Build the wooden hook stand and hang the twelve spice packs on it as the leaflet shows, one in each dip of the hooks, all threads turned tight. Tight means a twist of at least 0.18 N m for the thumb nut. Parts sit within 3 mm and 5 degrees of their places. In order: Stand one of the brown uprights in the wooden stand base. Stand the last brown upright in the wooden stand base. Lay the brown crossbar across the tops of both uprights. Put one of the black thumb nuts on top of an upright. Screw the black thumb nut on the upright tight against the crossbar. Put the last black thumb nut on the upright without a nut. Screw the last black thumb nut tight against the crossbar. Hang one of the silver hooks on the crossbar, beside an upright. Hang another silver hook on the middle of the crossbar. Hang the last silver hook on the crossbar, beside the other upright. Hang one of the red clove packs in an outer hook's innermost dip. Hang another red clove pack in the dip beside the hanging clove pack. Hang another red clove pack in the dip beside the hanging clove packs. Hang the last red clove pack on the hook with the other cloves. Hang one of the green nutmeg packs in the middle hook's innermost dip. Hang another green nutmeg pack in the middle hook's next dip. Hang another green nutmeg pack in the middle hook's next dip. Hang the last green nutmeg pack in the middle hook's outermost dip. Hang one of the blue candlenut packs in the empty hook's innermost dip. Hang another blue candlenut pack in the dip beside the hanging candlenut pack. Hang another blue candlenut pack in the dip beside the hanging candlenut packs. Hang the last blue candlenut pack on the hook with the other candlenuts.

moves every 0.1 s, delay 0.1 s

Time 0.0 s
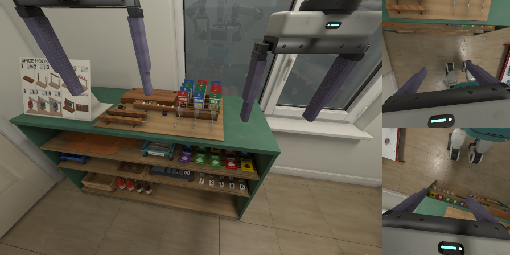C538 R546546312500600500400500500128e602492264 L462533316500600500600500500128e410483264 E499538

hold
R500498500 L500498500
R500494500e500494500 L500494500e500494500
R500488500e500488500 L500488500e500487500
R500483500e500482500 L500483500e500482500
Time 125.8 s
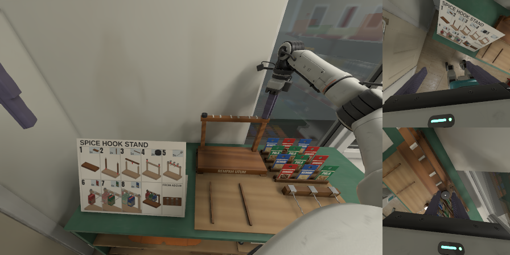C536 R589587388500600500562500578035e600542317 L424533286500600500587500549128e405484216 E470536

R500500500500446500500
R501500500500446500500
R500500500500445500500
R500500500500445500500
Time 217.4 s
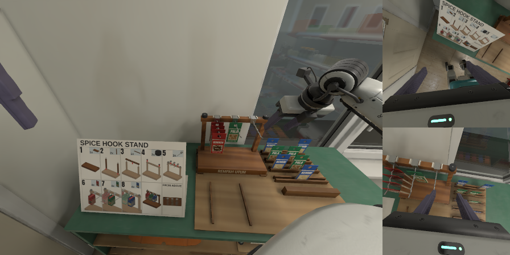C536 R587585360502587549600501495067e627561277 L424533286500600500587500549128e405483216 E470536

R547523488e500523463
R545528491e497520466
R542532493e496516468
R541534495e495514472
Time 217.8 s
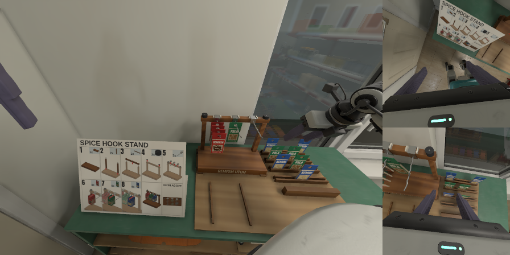C536 R607596354502587549600500495067e626572260 L424533286500600500587500549128e405484216 E470536

R540535495e494513476
R539535495e494511480
R534534498e495509486
R527531501e496507493
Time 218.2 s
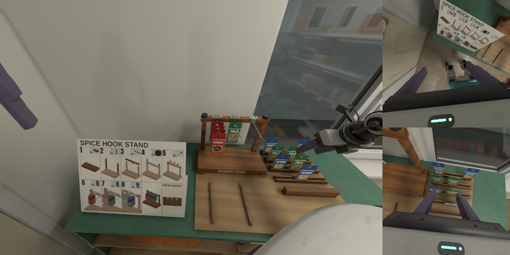C536 R623609352502587549600500495067e624578250 L424534286500600500587500549128e405483215 E470536

R516523504e498504499
R506515505e499502502
R501507504
hold
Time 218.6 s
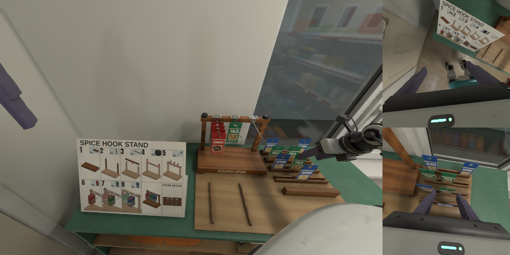C536 R631620353502587549600500494067e623580248 L424533286500600500587500549128e405483215 E470536

R500500500
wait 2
R501506503
R501513507
R501522512e498504509
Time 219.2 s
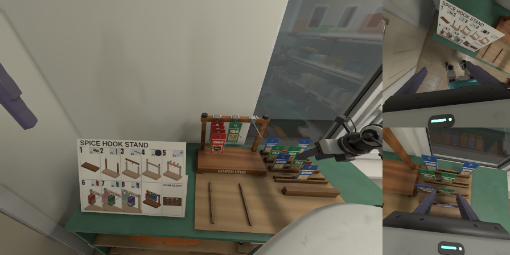C536 R631622354503587549600500494067e623580248 L424533286500600500587500549128e405483216 E470536

R501527515e497506511
R501523512e498504510
R501515508e499503507
R500507504
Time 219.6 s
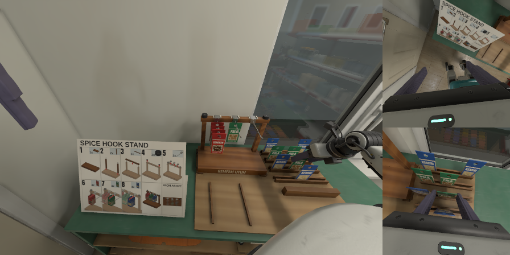C536 R631631359503587548600500494067e622582253 L424534286500600500587500549128e405483215 E470536

hold
hold
R501500499500500500487
hold
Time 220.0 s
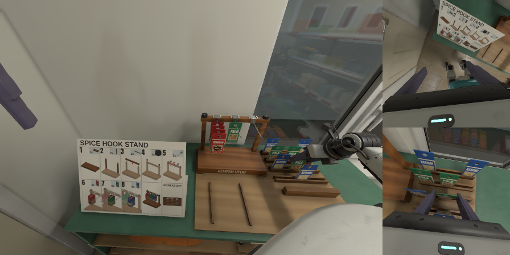C536 R631633361503587549600500494067e622582253 L424533286500600500587500549128e405483215 E470536

R500501500
hold
hold
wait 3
R500494500
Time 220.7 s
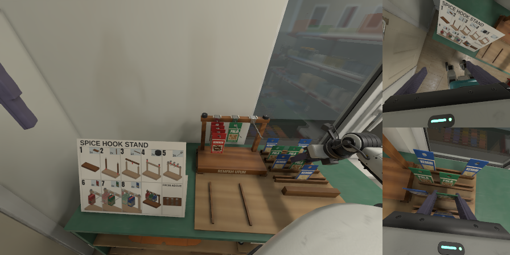C536 R631634361503587549600500494058e622582253 L424533286500600500587500549128e405483216 E470536

R500485500
R500472501e504493504
R499462500e505491506
R495457497e505489505
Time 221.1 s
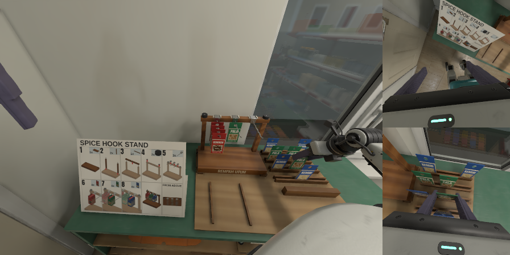C536 R632629361503587549600500494058e623580254 L424533286500600500587500549128e405483215 E470536

R488458494e504490504
R476465488e502495499
R465474482e501499494
R458480479e500500493
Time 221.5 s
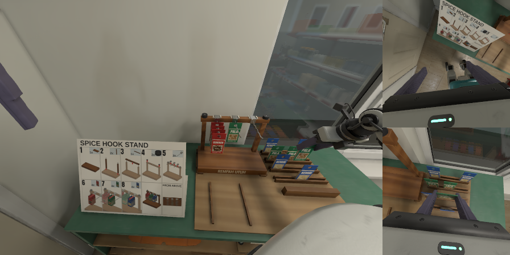C536 R626609358503587549600500494058e624577254 L424534286500600500587500549128e405483215 E470536

R455483480e499501498
R452487484e500499505
R449490489e502496512
R447494494e503492520
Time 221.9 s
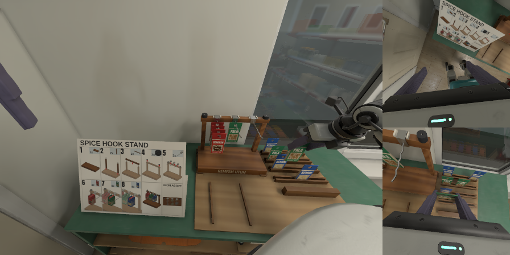C536 R606601350504587549600499494058e624577253 L424533286500600500587500549128e405483216 E470536

R447497499e503488528
R447499501e503483534
R446500502e502478539
R446500503e499473544
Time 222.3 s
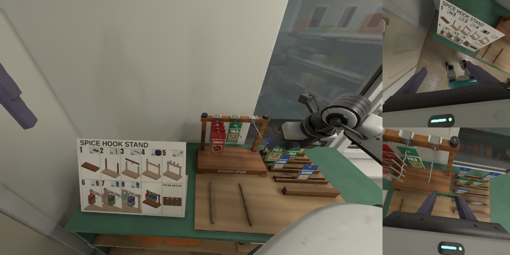C536 R583599349504587549600499494058e626571265 L424533286500600500587500549128e405483216 E470536

R447500503e496461548
R451500502e492454547
R456501501e488455543
R468500501
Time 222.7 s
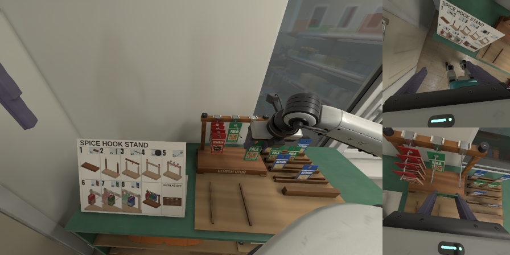C536 R561599350504587549600499494058e625555285 L424533286500600500587500549128e405483215 E470536

R480500501
R491500501
hold
hold
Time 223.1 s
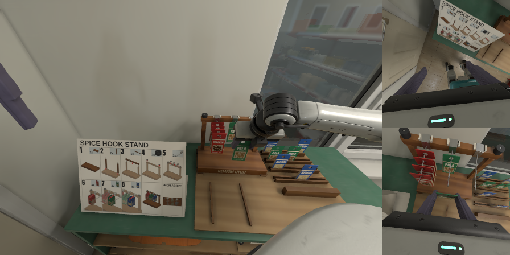C536 R551600350503587549600500494058e620545295 L424534286500600500587500549128e405483215 E470536

hold
hold
R500500505
R501501512
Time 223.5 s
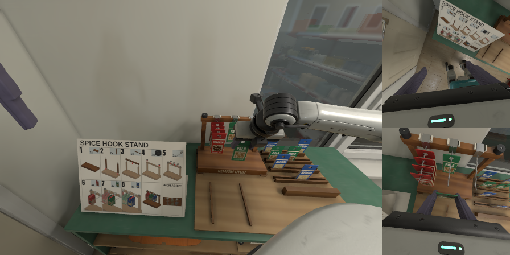C536 R551600351503587549600500494058e620546295 L424534286500600500587500549128e405483215 E470536

R501502520
R501503527
R501503532
R501501534
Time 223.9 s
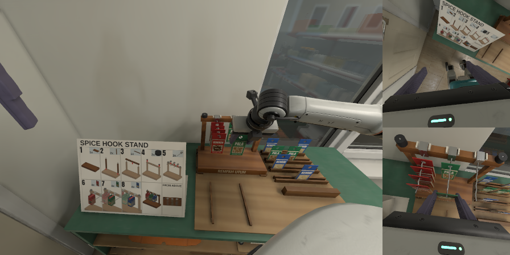C536 R551600359503587548600500494058e619544298 L424534286500600500587500549128e405483215 E470536

R502500533
R502500528
R501502519
R500504510500499500510
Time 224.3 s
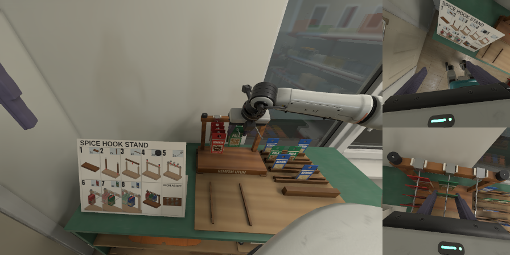C536 R552601374503588548600500494058e615540303 L424534286500600500587500549128e405483215 E470536

R500503504500500500509
R500501501
hold
hold
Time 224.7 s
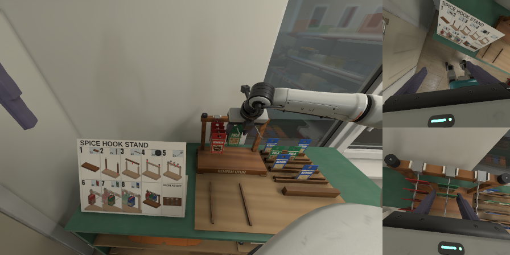C536 R552602376503588548600500494067e614540304 L424533286500600500587500549128e405483215 E470536

hold
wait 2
R500495498
R500487495
R499476491
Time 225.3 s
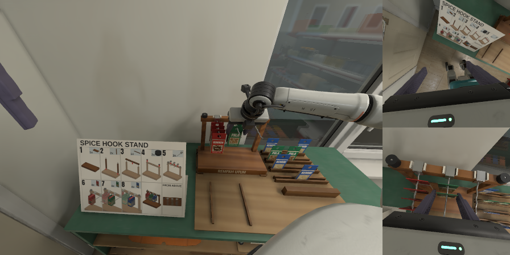C536 R552601375503588548600500494067e614540303 L424534286500600500587500549128e405483215 E470536

R500468488
R503468487
R509473489
R522483493
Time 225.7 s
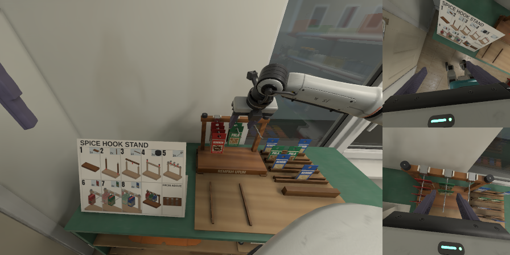C536 R553589370503587549600500494067e616540302 L424534286500600500587500549128e405483216 E470536

R535494496
R544501498
R549503499e515529470
R551504499e511531471
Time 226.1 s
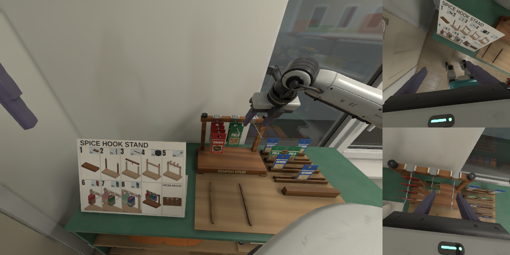C536 R569585368502588548600500495067e622547292 L424533286500600500587500549128e405483215 E470536

R551506499e509529470
R549513499e507524470
R546520500e505521472
R540529500e503519474
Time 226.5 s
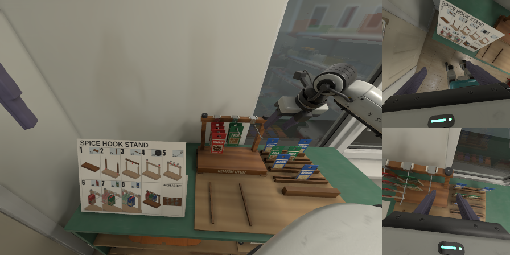C536 R591589367502588548600501495067e626560278 L424533286500600500587500549128e405483216 E470536

R534536499e502516474
R528541499e501515475
R523544500e499513481
R518542502e499509486
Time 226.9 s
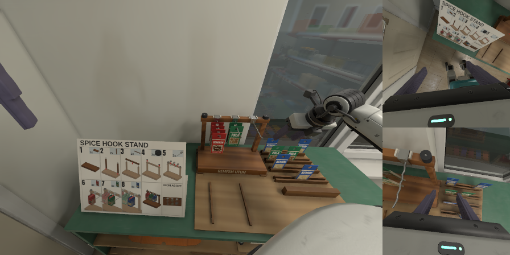C536 R605606367502588548600500495067e627567267 L424533286500600500587500549128e405483216 E470536

R514536504e499506492
R508525505
R503514506
R500506504
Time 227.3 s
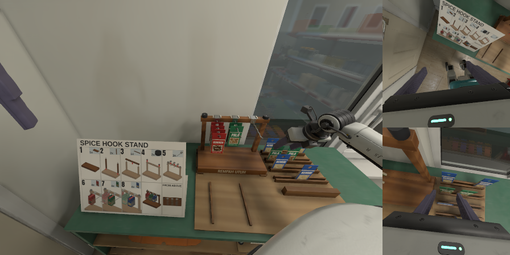C536 R610620369503588548600500494067e627570264 L424534286500600500587500549128e405483215 E470536

hold
hold
hold
hold
R501506503
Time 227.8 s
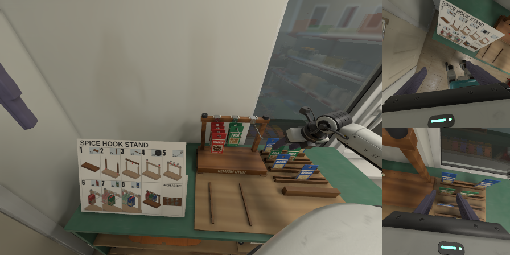C536 R610621369503588548600500494067e627570264 L424533286500600500587500549128e405483215 E470536

R502513507
R502522512e498501509
R501527515e498500512
R500523513e498500511
